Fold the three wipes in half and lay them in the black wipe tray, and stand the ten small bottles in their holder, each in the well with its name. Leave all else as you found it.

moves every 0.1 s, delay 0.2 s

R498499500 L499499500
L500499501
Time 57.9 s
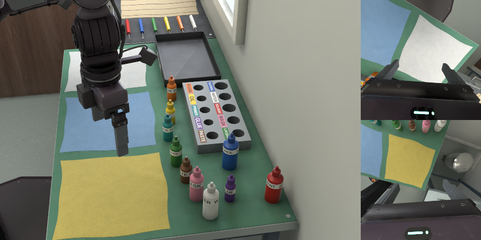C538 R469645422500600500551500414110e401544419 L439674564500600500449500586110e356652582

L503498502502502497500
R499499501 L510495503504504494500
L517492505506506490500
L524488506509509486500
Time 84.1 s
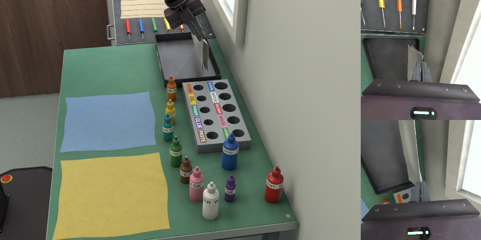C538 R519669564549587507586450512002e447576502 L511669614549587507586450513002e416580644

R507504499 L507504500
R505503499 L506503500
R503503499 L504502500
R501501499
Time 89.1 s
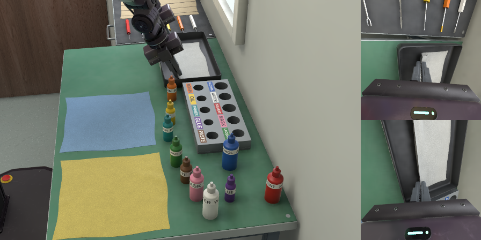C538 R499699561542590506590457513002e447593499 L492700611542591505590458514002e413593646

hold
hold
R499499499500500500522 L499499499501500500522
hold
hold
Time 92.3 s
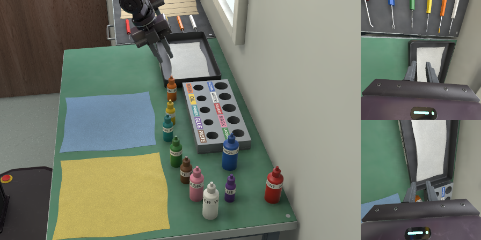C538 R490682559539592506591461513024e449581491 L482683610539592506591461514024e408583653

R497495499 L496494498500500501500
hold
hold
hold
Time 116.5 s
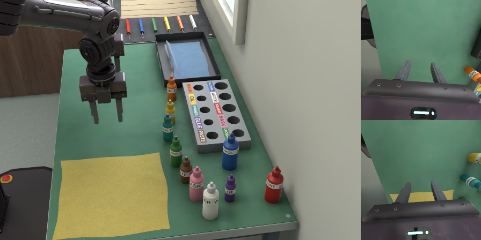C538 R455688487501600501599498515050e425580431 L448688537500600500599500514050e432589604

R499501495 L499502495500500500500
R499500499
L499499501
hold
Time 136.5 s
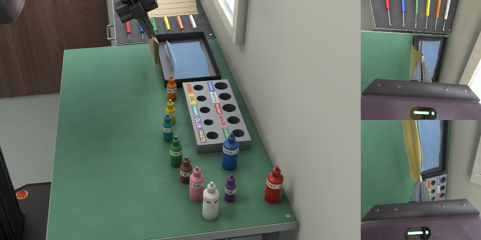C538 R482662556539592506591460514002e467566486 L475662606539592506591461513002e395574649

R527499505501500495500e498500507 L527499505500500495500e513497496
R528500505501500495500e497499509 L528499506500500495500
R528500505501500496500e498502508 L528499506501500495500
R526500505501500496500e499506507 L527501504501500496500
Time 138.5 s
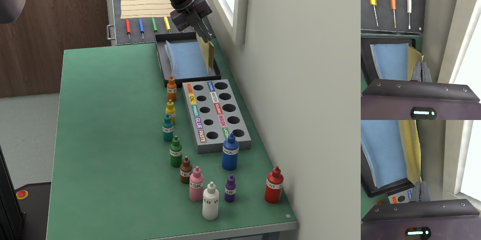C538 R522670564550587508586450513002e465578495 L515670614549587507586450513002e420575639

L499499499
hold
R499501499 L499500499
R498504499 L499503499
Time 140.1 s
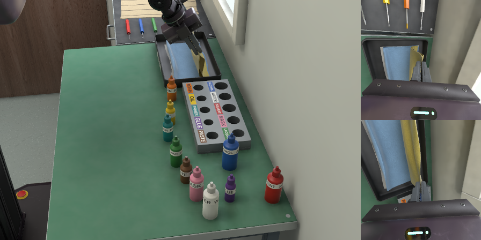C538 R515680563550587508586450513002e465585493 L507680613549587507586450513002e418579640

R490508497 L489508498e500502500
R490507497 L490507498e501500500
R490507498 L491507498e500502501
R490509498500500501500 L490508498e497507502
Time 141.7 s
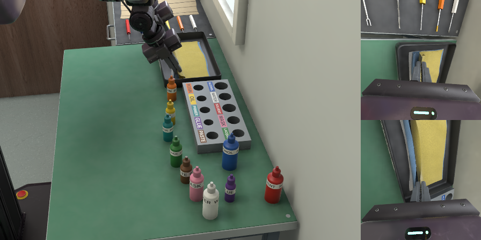C538 R499697561547588507587453513002e464595492 L492697610547588507587453513002e413586643

R497502498 L497502499
hold
L498499499
hold
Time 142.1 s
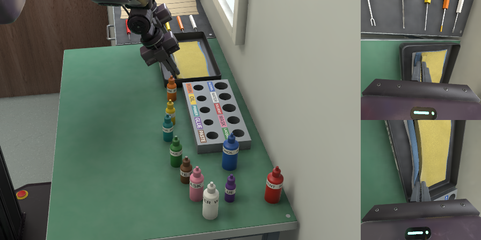C538 R498698561547588507587453513002e464596492 L491698610546588507587453513002e413587643

R499499499
R499499499500500500522 L499499499500500500522
hold
hold
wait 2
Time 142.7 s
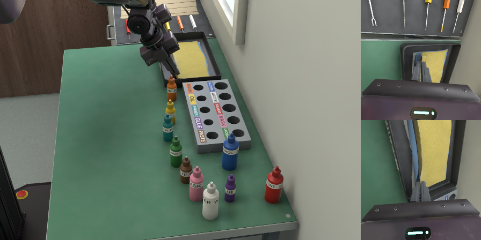C538 R498698561547588507587453513002e464596492 L490698610546588506587453513002e413587643

hold
hold
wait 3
R497496498 L498496499
R495492498 L496492499
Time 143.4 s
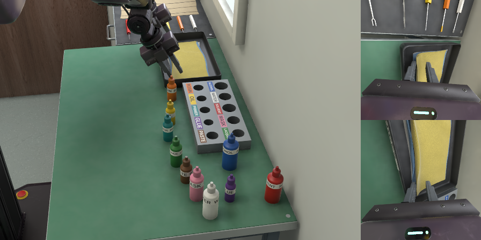C538 R498698561547588507587453513024e464596492 L490698610546588506587453513024e412587643

R494489498 L494489498
R492488498 L492488498
R490486498 L490486498
R489485498 L489484498
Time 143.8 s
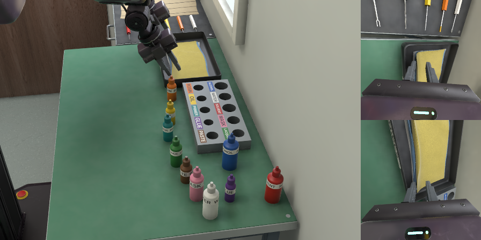C538 R495694560547588507587453513024e465594490 L488694610546588507587453513024e410585644

R488484497500500501500 L488484498500500501500
R488484497500500502500 L488484497500500502500
R488486497500500503500 L488485497500500502500
R489488498499500503500 L489487498500500502500
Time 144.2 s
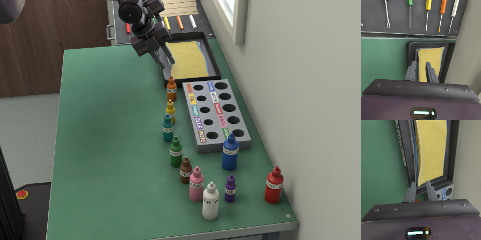C538 R491687560545589507588454513024e466591488 L483687609545589506588454513024e404583647

R491490498499500502500 L491490498500500503500
R492492498 L492492498
R495495498500500501500 L495495499
hold
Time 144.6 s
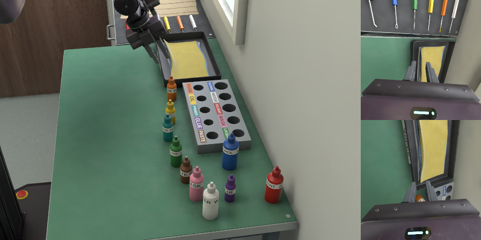C538 R487684559543590507589457514024e467590488 L480683609542590506589457513024e401581647

hold
hold
hold
hold
hold
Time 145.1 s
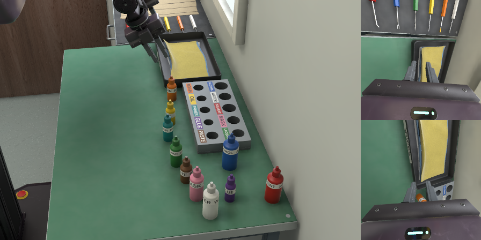C538 R486683559542591506590458514024e467589487 L479683609542590506590457513024e400581648

R498499500
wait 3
R503500502501500501476 L503499496500500501476
R506500506502500501500 L507500493500500502500
R508501508502500502500 L511501491500500502500
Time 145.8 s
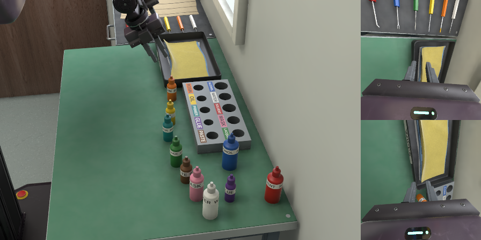C538 R486683559542591506590458514024e467589488 L479683609542590506590457513024e400581648

R510502510502500503500 L512501491500500502500
R511503512503500503500 L513503490500500502500e524498491
R511504512503500503500 L513505490499500503500
R512507509502500504500e496503509 L514507493499500504500
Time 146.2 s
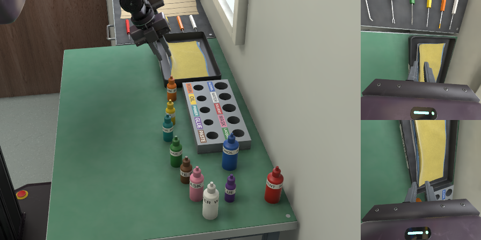C538 R491684564538592509591461512006e466591489 L484684605539592506591461513000e410581644

R512510506501500505500 L513510496500500505500
R511513503501500505500 L512513498500500505500
R509515500500500504500 L510515499499500504500
R506516499500499504500 L505516500499500504500
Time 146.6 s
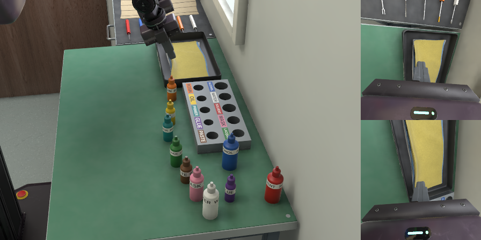C538 R496687568533594511593466511000e464592492 L490687603534594505593466513000e418581640

R501516500500499504500 L501515500500500504500
R496513498500500504500 L496513499500500505500
R491511498500500504500 L492511498500500505500
R491509497499500504500 L491509498500500503500
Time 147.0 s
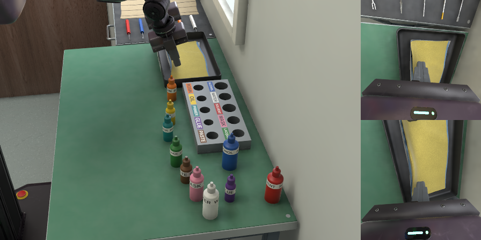C538 R499696568525596511596473512000e461597496 L493696603526596504595473514000e424585636

R492507498499500503500 L492507498500500502500
R494505498 L494505499500500502500
R496504498500500501500 L496503499
L498502498
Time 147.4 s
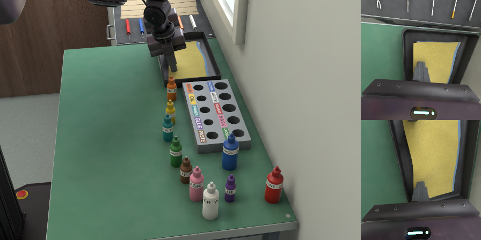C538 R495700568520597510597478513000e460600497 L490700603521598503597478514000e425587635

hold
L499499499
hold
hold
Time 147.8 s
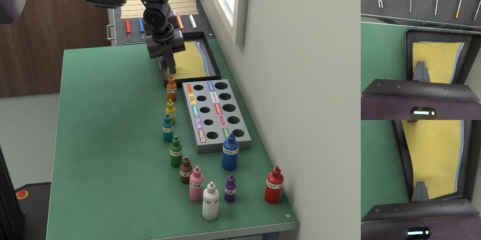C538 R495701568520598510597479513000e460600497 L489701603521598503597479514000e425587634

hold
hold
R499499498
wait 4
L499500499
R499500499 L499501499
L500501499
L500501499
R499500498 L499501499
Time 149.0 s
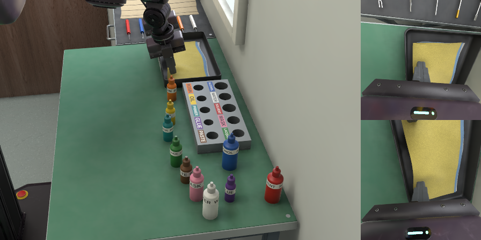C538 R495701568520598510597479513000e460600497 L489701603521598503597479514000e425588634

L499501499
R499500498
R499500499 L499500500
R499500499
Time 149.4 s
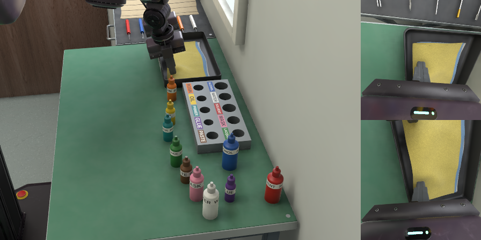C538 R495701568520598510597479513000e460600497 L490702603521598503597479514000e426588634

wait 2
L500500499
R499497499500500500530 L499499499500500500530
R499493499 L499494499
R499489498 L499489500
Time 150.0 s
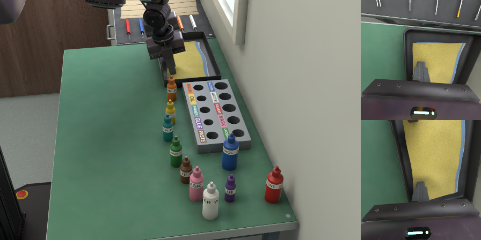C538 R495701568520598510597479513000e460601498 L490702603521598503597479514000e426588634

R498486498 L499486499
R497483498 L498484499500499500500
R497480497 L497480499
R497479496500500499500 L496478500
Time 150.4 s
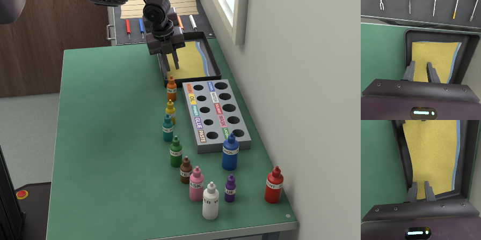C538 R495697568520598510597479513025e461598496 L489698603521598503597479514030e425586635

R496476496 L494477500
R496475493499500499500 L492476501
R496475491499500498500 L491476501500500499500
R496478490499500497500 L491478501e490490508
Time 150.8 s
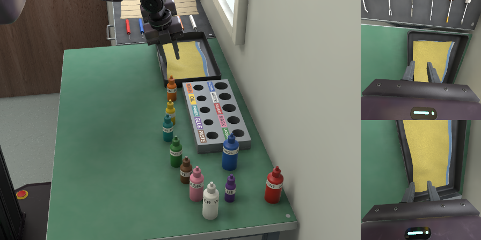C538 R494687567521597510597478513030e464594492 L488688603521598503597479515030e421583638

R496480490499500497500 L490480502500500499500e490491507
R496482490499500498500 L490483502500500499500e490493506
R496485491499500498500 L491486501500500499500
R497489493499500498500 L493489500
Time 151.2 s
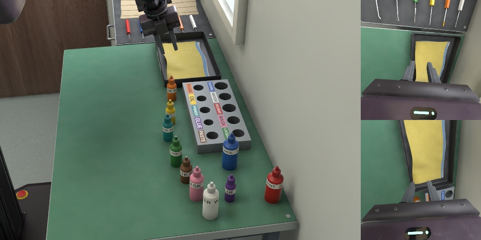C538 R492678563525597508596474513030e467588488 L484679604522597503596477515030e415578642

R498495496 L496494500501500499500
R499498498
hold
hold
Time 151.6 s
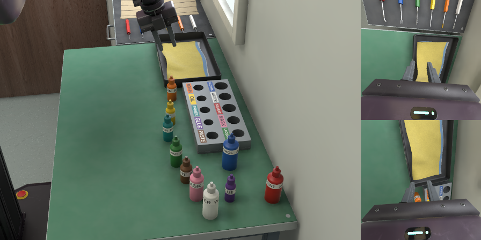C538 R492674561527596507595473513030e468586485 L482676605524597504596476514030e411577644

R500498492503502502522e503497489 L497499499500500500530
R502497484506505503500 L494498500
R504495479507507504500 L493497500
R504495478508507505500 L493497500
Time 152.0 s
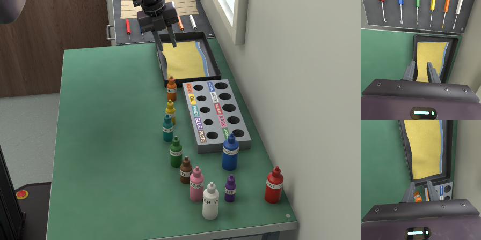C538 R493673558525596510596474509030e469585480 L481676605524597503596476515030e411577644

R506495477509508506500 L493498501
R506496474509510506500 L492498501500500501500
R507495471509511506500 L491498502
R508494468510512506500 L490497502
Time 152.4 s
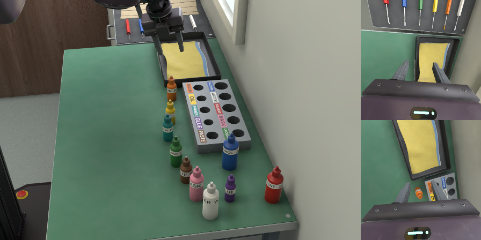C538 R495672548518596520598483493052e471587463 L478675606523597503596477514060e408577645

R509494466510513505500 L489497502
R510495464509514505500 L489497501
R512496462508514504500e488501463 L489497502
R512498461506515504500 L489497503
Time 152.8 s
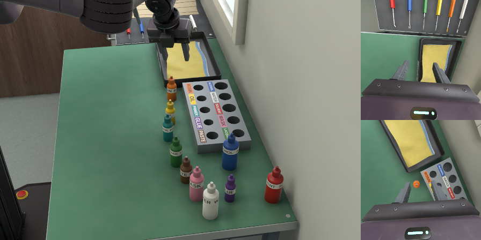C538 R499670535516594529596492475052e469589448 L474674607523597503596477514060e405577646

R513498460505516503500 L489497503
R513499459504517502500 L489497502500500501500
R513499459502517501500 L489497501
R513500459501517501500 L489497502
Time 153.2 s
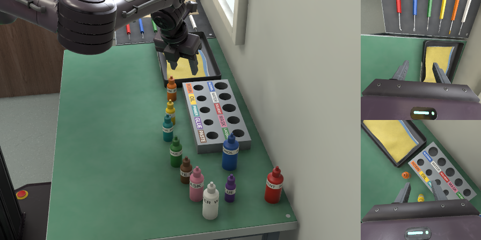C538 R506669518518592533588500452052e462589431 L470673608523597503596477514060e400577648

R513500460501517500500 L490498502
R513500461501517499500e487496482 L490498502
R513501462500517498500 L490497502
R513500463500518498500 L490497503500500501500
